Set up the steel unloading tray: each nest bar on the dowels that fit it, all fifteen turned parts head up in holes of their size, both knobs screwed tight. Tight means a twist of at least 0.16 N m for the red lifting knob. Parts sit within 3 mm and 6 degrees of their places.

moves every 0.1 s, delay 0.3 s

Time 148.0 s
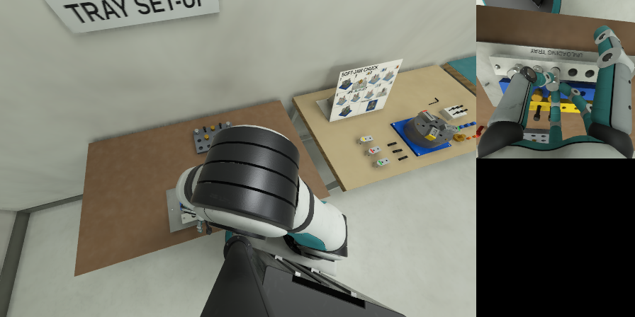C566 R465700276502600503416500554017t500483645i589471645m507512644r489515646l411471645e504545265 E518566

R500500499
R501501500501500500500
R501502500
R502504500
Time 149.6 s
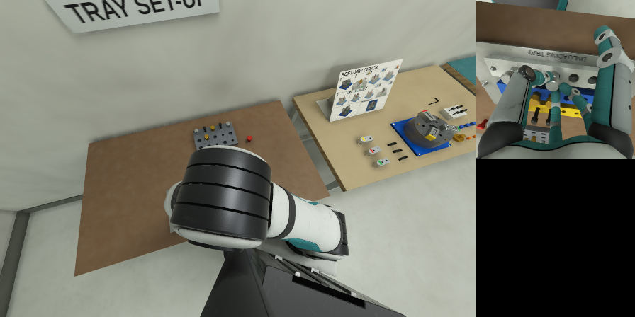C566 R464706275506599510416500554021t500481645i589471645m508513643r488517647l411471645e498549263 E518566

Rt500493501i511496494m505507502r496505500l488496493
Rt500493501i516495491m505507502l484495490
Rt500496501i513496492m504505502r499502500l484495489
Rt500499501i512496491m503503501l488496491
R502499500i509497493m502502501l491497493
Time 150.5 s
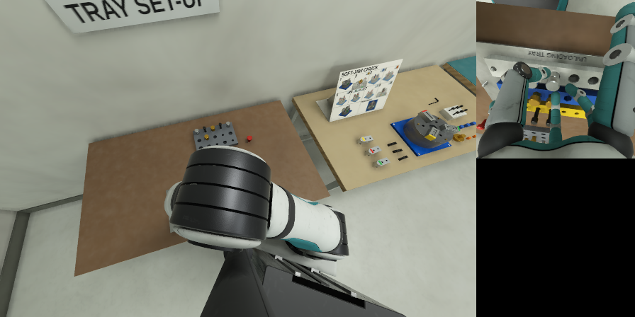C566 R464706275506599510416500554038t500473646i611464631m515522646r484522646l389464631e498549263 E518566

R501498501t500501500i502499498m500499500r501499500
R500487504t500502499m499498499l499500499
R499476510t500507497i499500500m496495498r504495498l501500501
R496477526499501500500t500501500i502500498m499500500r500499500l498499498
R493485542499501500500t500504499i501500499m498497499r502497499l500500499
R490492551499501501500t500497502m502502501r499502501l498499498
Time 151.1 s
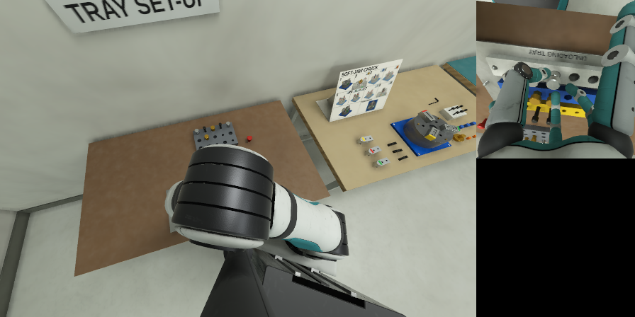C566 R464704276506599510416500554036t500474646i611464631m515521646r485521646l389464631e500547263 E518566

R490495551499501501500l498499498
R490497551499502501500i504499496
R490498551
R490499551500501501500
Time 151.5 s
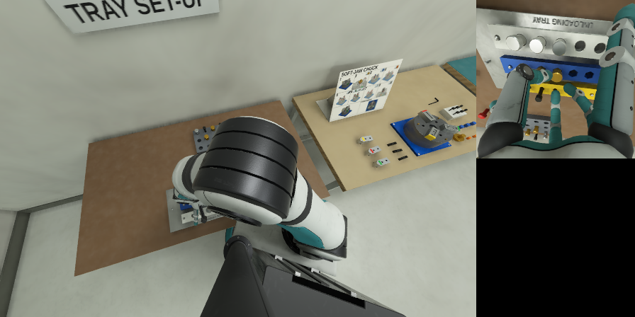C566 R460697291505600508416500555030t500478645i609465633m514519645r486519646l390464632e505545270 E518566

R490499550499501501500i502499498
R489499550499501501500
R489499550500501501500
R490499550500502501500i504499496
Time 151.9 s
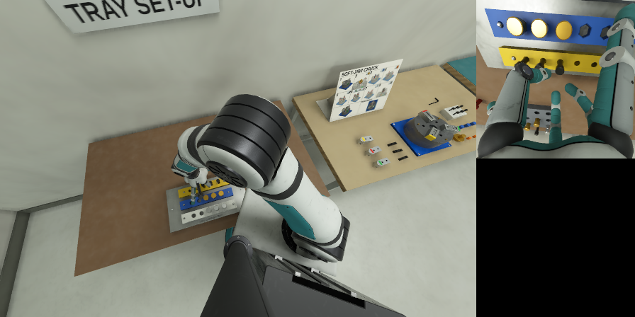C566 R456696313505600506418500557035t500475647i609465633m515521646r485521646l387463629e504549281 E518566

R490499550
R490500550499501501500
R490500550499501501500i502499498
R490499550500502501500
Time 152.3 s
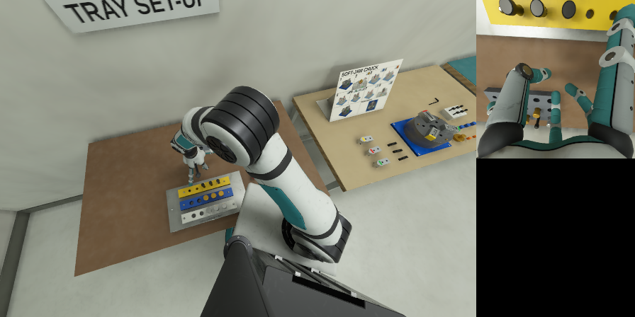C566 R450696338503600504419501559035t500475647i609465633m515521646r485521646l387463629e503559295 E518566

R489499550500502501500
R490499550500501502500i504499496
R490500549500501502500
R490500547499501501500
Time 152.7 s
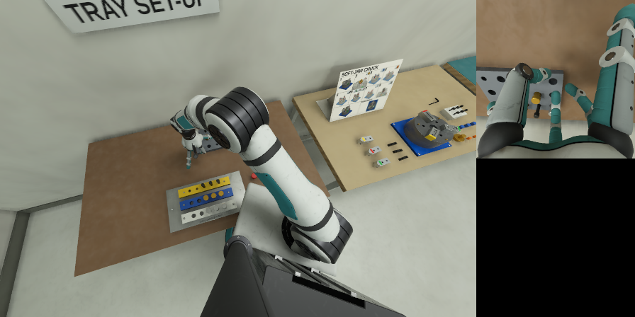C566 R446696360502600502420501560035t500475647i609465633m515521646r485521646l387463629e501570306 E518566

R490501545499501501500i502499498
R492504539
R494507531501501501500
R497505518i504499496
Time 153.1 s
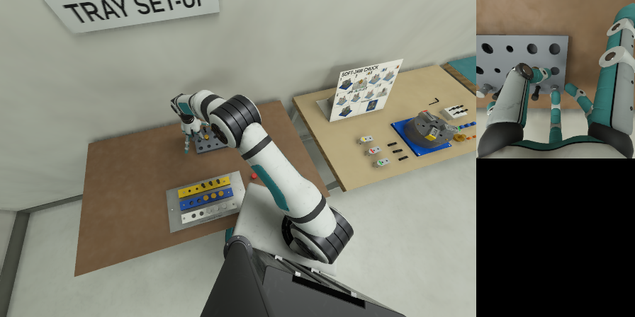C566 R441696379501600500421501561035t500475647i609465633m515521646r485521646l387463629e500582313 E518566

R499501505
hold
R500498498i502499498
hold
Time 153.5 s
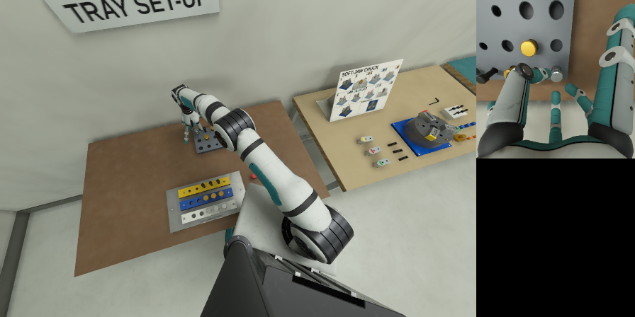C566 R439699393500600499422501563035t500475647i609465633m515521646r485521646l387463629e500600319 E518566

hold
R501506498i504499496
R500514498
R500517498
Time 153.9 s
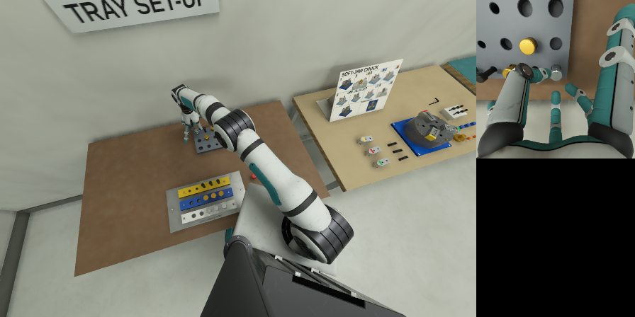C566 R438699393500600500422500562035t500475647i609465633m515521646r485521646l387463629e500600320 E518566

R500516498t500501500r500499500
R501510498t500505500m498497500r502497500
Rr502496500
R501499498t500505500m498497500r502496500
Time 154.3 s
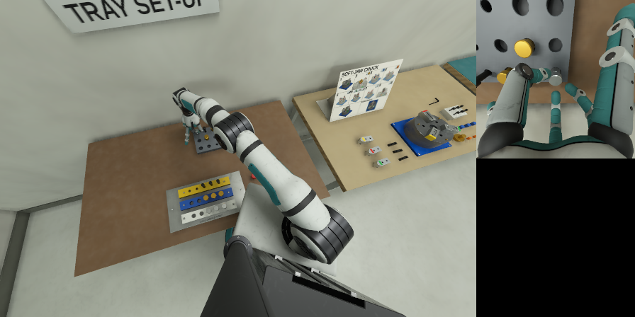C566 R438704393500600500422500562035t500475647i609465633m515521646r485521646l387463629e499604320 E518566

R501500498t500505500m497497500r503496500
Rm498497500r503496500
R501500499t500501500m497497500
R501499499t500506497i503499497m498497498r503496497l501500501
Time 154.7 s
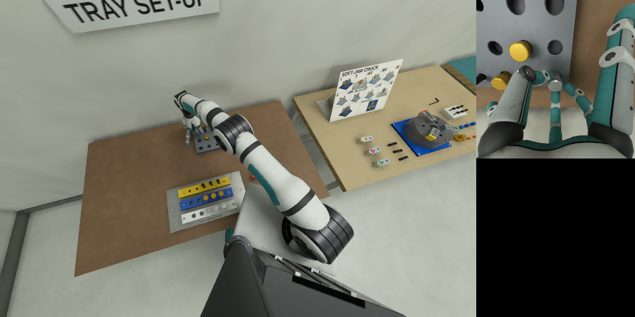C566 R438708393500600500422500562026t500480647i609465633m513518646r487517646l387463629e499606320 E518566

R501498498t500513493i500499500m495492495r506491494l504501503
R501489498t500516491i497501503m494491494r507490493l507503506
R501477498t500513493i494502504m495493496r506492495
R503467489i494502505l506502505
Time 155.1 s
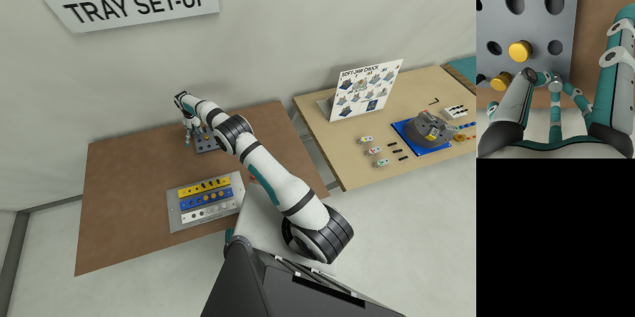C566 R438708393500600500422500562021t500482647i609465633m511516646r489515646l388463629e499606320 E518566

R505463476500499500500t500510494i494502505r505492495l506502505
R506468463t500512493i494502504m495492495r505491494l506502504
R507478454500499500500t500513493i497501502m494491495r506490494l506502504
R508487449499498500500t500514491i498501501m493490493r507489493l507502504
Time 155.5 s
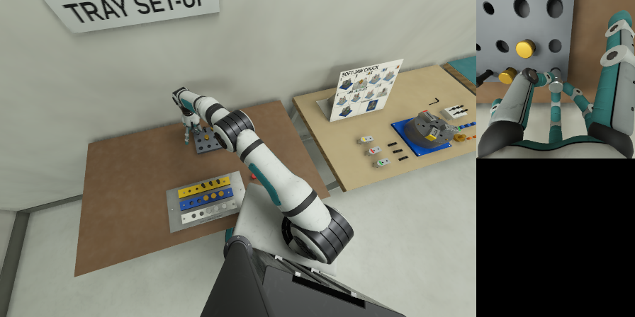C566 R439700391500600500422500563020t500483646i604466637m511516646r489515646l394466635e500598318 E518566

R508491448t500515491i497501502r507488493l507502504
R508495448i496501502m493489493l507502504
R509497448500499500500t500517490m492488493r509487492l506502503
R509498447i497501501m492488492r509487491
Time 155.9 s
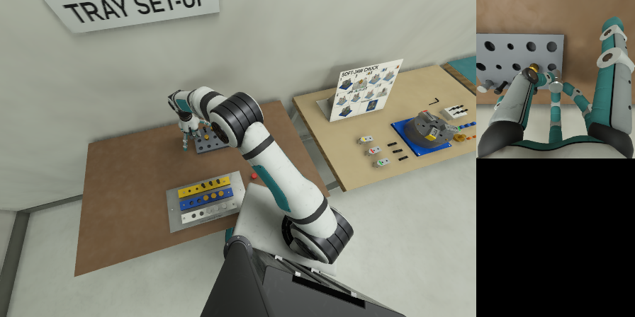C566 R441690374500600500421499561020t500483646i599468641m511515646r489515646l402468640e502575309 E518566

R508498447499498499500i497501502l503501501
R508499448i496501502
R509499448500499500500
R509499448500499500500
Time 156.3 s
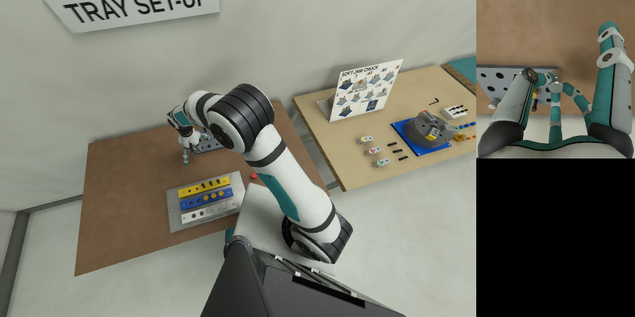C566 R445690348499600501420499560019t500484646i594469643m511515645r489515646l410471645e504558296 E518566

R509498448499499500500
R508499448499499500500i499501500
R508499448499498500500
R509499448
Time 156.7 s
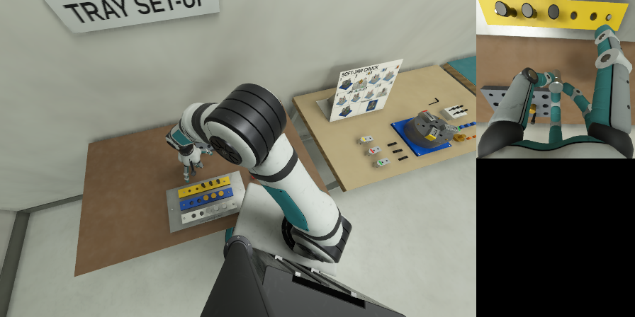C566 R447690329500600501419499558019t500484646i590470645m511515645r489515646l411471645e505552288 E518566

R509499448500499500500
R509501449500499500500
R508503449499499500500
R508508450499499500500
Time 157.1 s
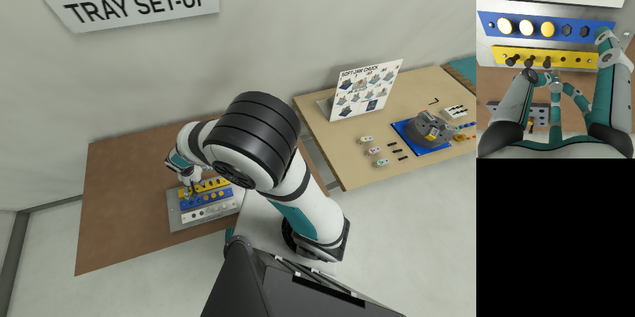C566 R451690303500600500417500556019t500484646i589471645m511515645r489515646l411471645e507545275 E518566

R508513453499498500500
R506519465
R504522479
R503516491
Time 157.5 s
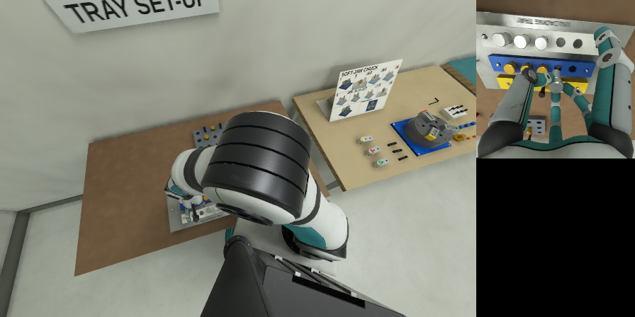C566 R454692284500600501417500555019t500484646i589471645m511515645r489515646l411471645e507543268 E518566

R502506498
hold
hold
hold
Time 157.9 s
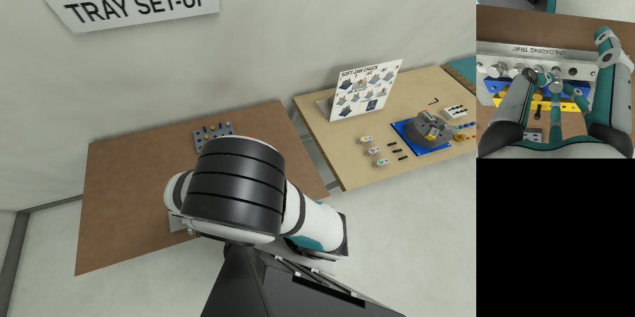C566 R456700273500600500416500554019t500484646i589471645m511515645r489515646l411471645e502547264 E518566

R501500500
R502502500r508486491
R502503500
R501504500
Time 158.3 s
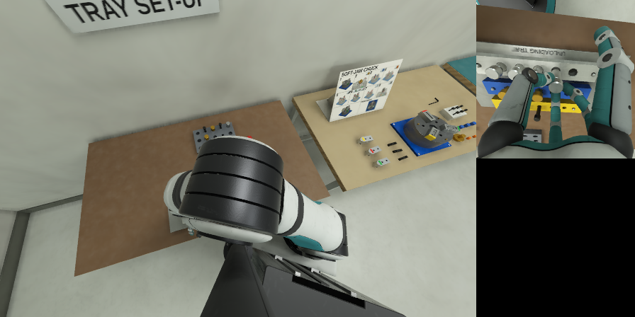C566 R456701273500600500416500554019t500484646i589471645m511515645r489515646l411471645e501547264 E518566

R501504500
R501504500
R501504500
R501504500
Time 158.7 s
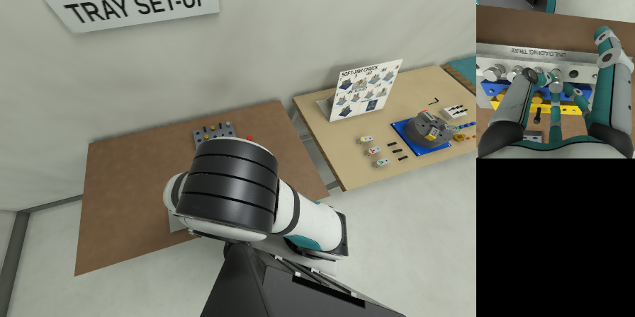C566 R456702273500600500416500554019t500484646i589471645m511515645r489515646l411471645e500548264 E518566

R501503500
R501503500
R501504500
R501505501t500515492m493489494r507488493
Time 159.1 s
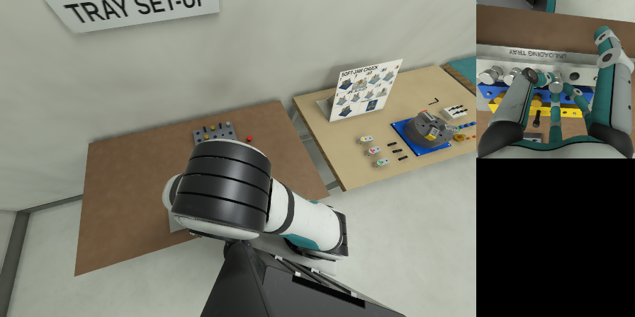C566 R456705273500600500416500554019t500484646i589471645m511515645r489515646l411471645e498549265 E518566

R501503501t500506497m497495498r503495498
Rt500500499m500501500r500501500
R501499500t500500499
Rt500500499m500501499r500501499
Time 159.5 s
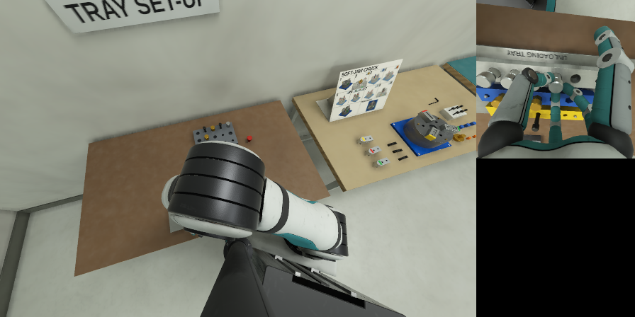C566 R456707273500600500416500554020t500483646i589471645m511515645r489515646l411471645e497551265 E518566

Rt500500499m501500499r500500499
Rt500498500m501501500r499501500
Rt500494500i506498497m504504500r497504500l494498497
Rt500493501i512496493m503504501l487496493
Rt500495501i513495492r498503501l487496492
Ri513496491m501501501l487496491
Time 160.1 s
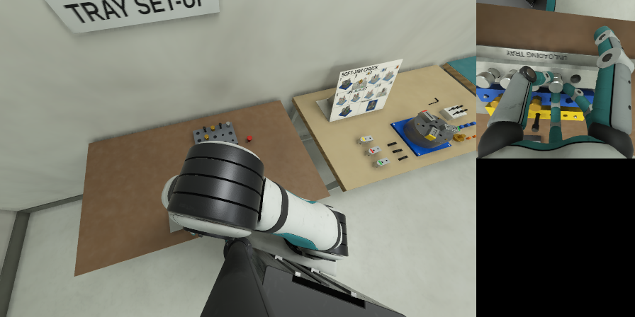C566 R456707273500600500416500554024t500481646i589471645m512517645r488517646l411471645e496551265 E518566

R501500500i510497493l489496492
Ri508497494
R501500500i506498495l494498495
hold
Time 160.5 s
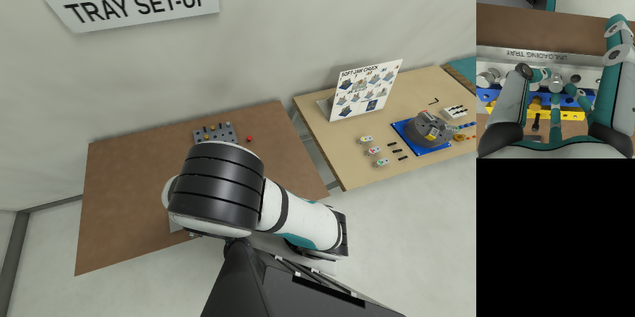C566 R456707273500600500416500554035t500474647i604466636m515521646r485520647l395466636e496551265 E518566

Ri503499498
hold
hold
R502487502
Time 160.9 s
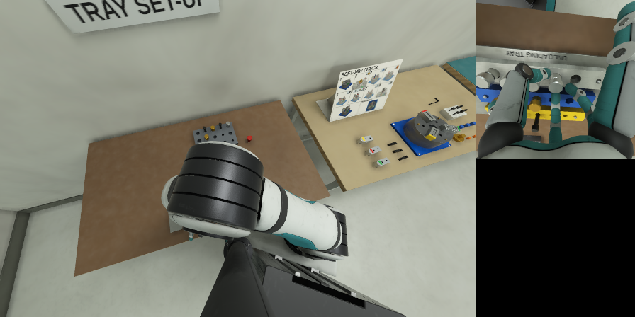C566 R456707273500600500416500554035t500474647i611464630m515521647r485521647l388463630e496551265 E518566

R502472506500502500500
R502470522500506500500
R503479540500510500500
R503489552500513500500
R503496555500514500500
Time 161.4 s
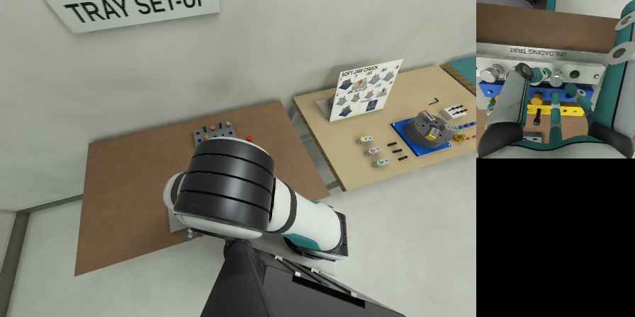C566 R456702274500600500417500555035t500474647i613463629m515521647r485521647l387463629e501547265 E518566

R503499555501514500500
R504499555501513500500
R504499555501513500500
R504500555501514500500
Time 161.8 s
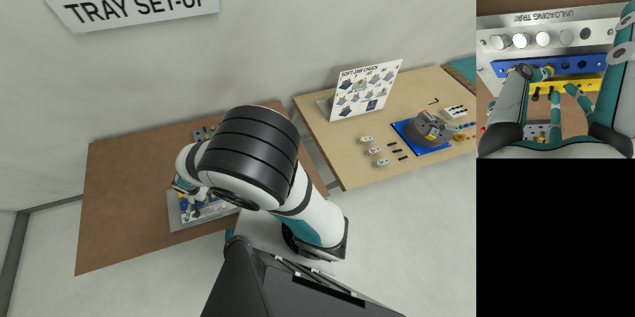C566 R457696294500600499428500569035t500474647i613463629m515521647r485521647l387463629e506546274 E518566

R503500554500514500500
R503499554500513500500
R504499554501513499500
R504499554501514499500
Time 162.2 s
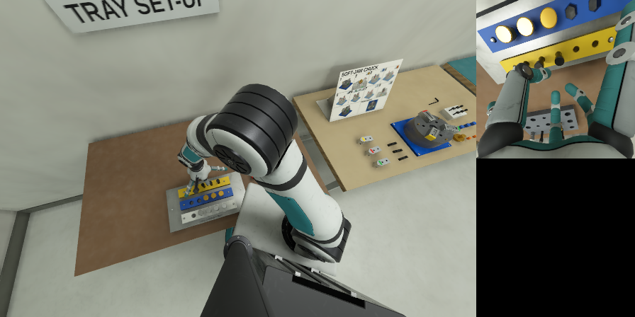C566 R458696321500600500446500584035t500474647i613463629m515521647r485521647l387463629e507551289 E518566

R503499554501514500500
R503499554501513501500
R503499554501513500500
R503499554501514500500
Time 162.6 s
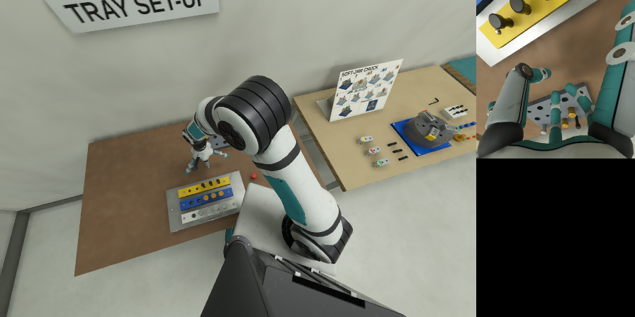C566 R459696342500600499461501592035t500474647i613463629m515521647r485521647l387463629e508556297 E518566

R503499554501514500500
R503499554501513500500
R503500553501513500500
R503500552501513500500
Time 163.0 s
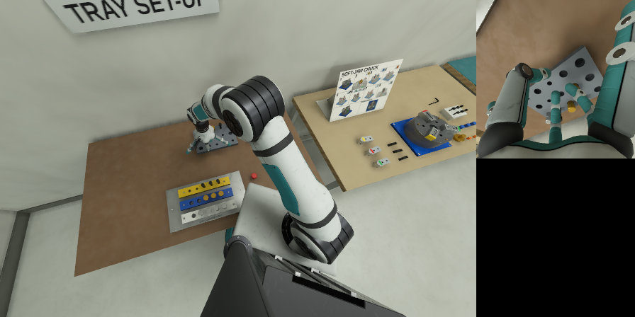C566 R460696369500600499484501599035t500474647i613463629m515521647r485521647l387463629e509568311 E518566

R503504545501511500500
R503508535501509501500
R502507519501505501500
hold
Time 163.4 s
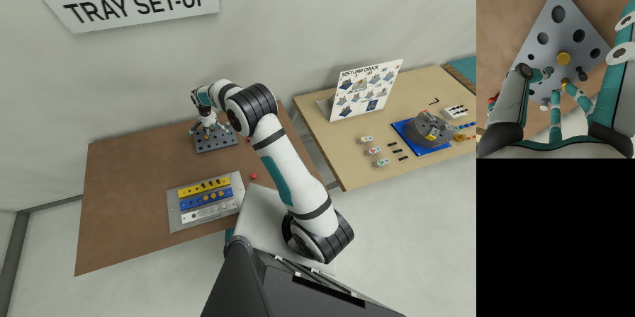C566 R462696393500600499503500600035t500474647i613463629m515521647r485521647l387463629e510582321 E518566

R500498499501500500500
hold
R500500499
R500508498
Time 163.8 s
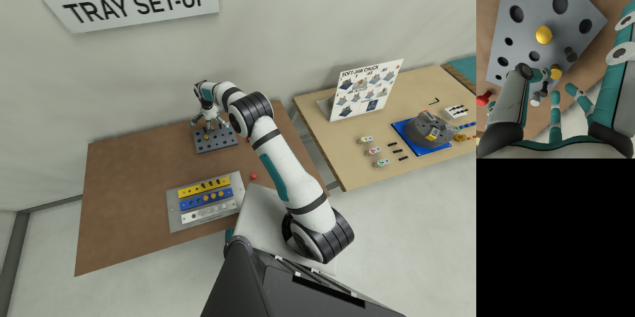C566 R462699400500600500510500600035t500474647i613463629m515521647r485521647l387463629e511588323 E518566

R500517497
R501521497
R501519498t500502500r501499500
R501512499t500505500m497496500r503496500
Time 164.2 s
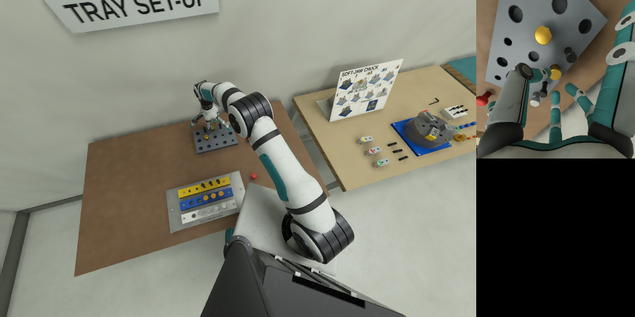C566 R462700400500600500510500600035t500474647i613463629m515521647r485521647l387463629e510589324 E518566

Rt500506500r503496500
R501500498t500506500m497496500r503495500
R501500498t500502499m499499499r501498499
Rt500508496i497501502m496494497r505493496l501501501
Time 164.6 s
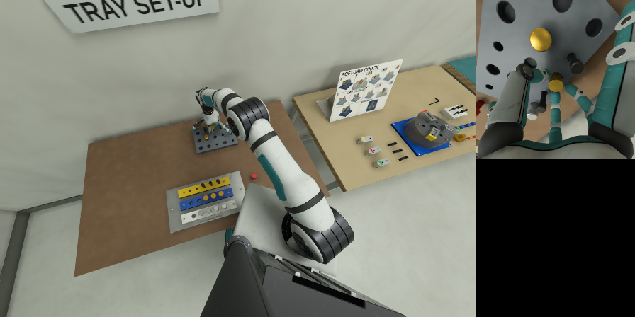C566 R462709400500600500510500600030t500477647i613463629m514519647r487519647l387463629e509594325 E518566

R500500499t500514492i494502505m492489494r508489493l505502504
Rt500516491i494502505m491488493r509487492l506502505
R501498498i494502505r509488492l506502505
R501489498t500511494i494502505m495492495r507491494l506502505
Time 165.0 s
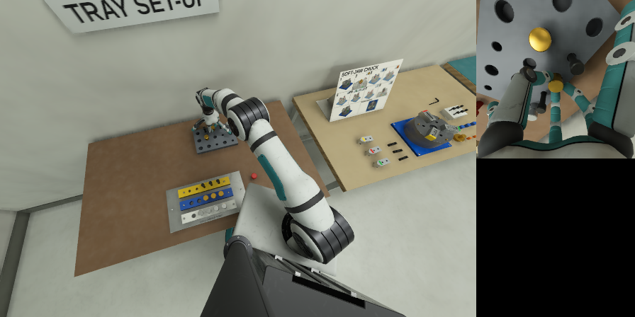C566 R462709400500600500510500600023t500481646i611464631m512516646r488516646l388464630e509594325 E518566

R501477498i494502504l506502505
R500465489500496500500t500513493i494502504m494491495r508490494l506502504
R499459477500491500500t500512493i494502504m494492495r507491494l506502504
R497464464500488500500t500514492i493502504m493490494r508489493l507502504
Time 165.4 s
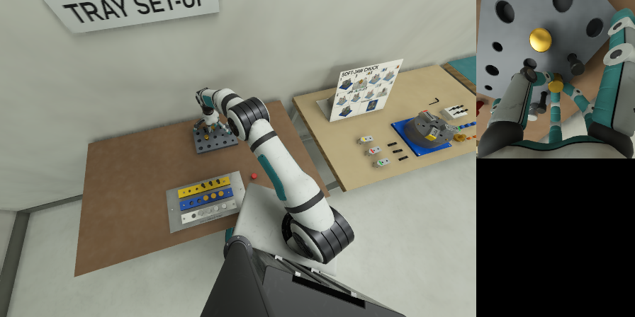C566 R462708399500600500510500600022t500482646i605466636m511516646r489515646l395466636e509593325 E518566

R496475454500487500500t500515491i493502504m492489493r509488492l507502504
R496485448500487500500t500516490i493502504m491488492r509487491l506502503
R496491447500487500500i494502503l505502503
R496495446499486500500l504501502
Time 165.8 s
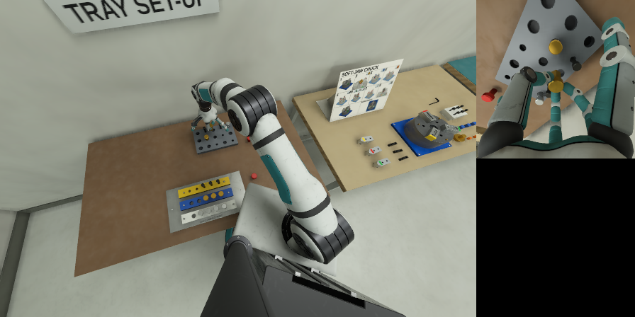C566 R461693391500600500498500600022t500482646i597468641m512516646r489516646l402468641e510577318 E518566

R495497445499486500500t500517490m490487491r510486491
R495498445499487500500
R496498446500487499500l501500500
R496498446500487500500
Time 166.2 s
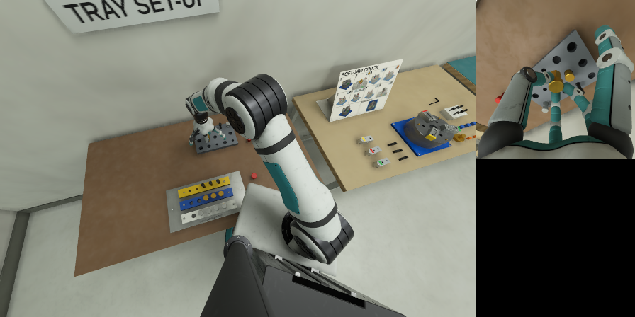C566 R459689366499600500475499597021t500482645i589471645m511516646r489515646l409471645e510560304 E518566

R496498446499486500500
R496499446499486500500
R496499446500487500500
R496499446500487500500
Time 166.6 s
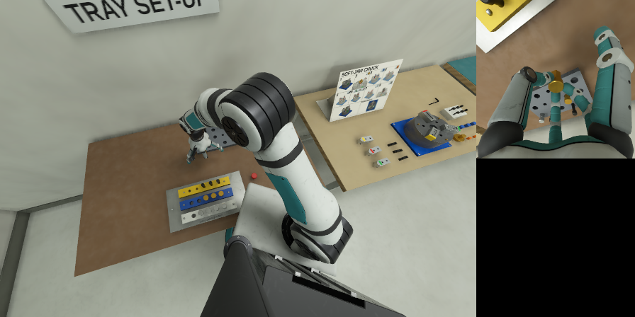C566 R457689345500600501459499591021t500482645i589471645m511516646r489515646l411471645e509554296 E518566

R496499446499486500500
R496502446499486500500
R496505447499487500500
R496511449499487500500
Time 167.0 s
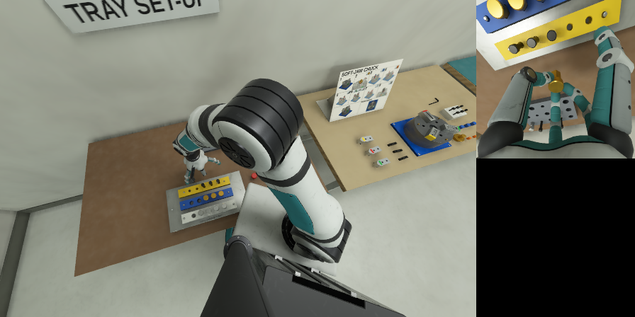C566 R454689322500600501441499581021t500482645i589471645m511516646r489515646l411471645e509548285 E518566

R496517452500487500500
R498522465500489500500
R499525480499492500500
R501518492
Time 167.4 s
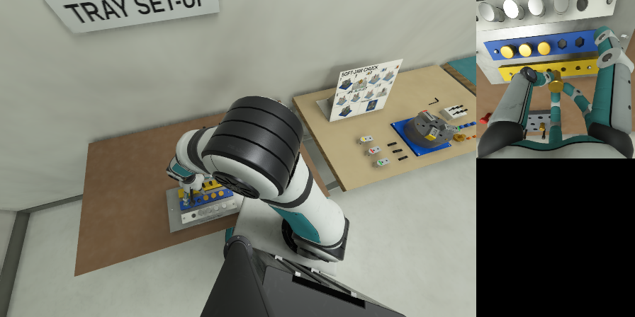C566 R452692299500600500426500567021t500482645i589471645m511516646r489515646l411471645e506546275 E518566

hold
R501499500500500501500
hold
hold
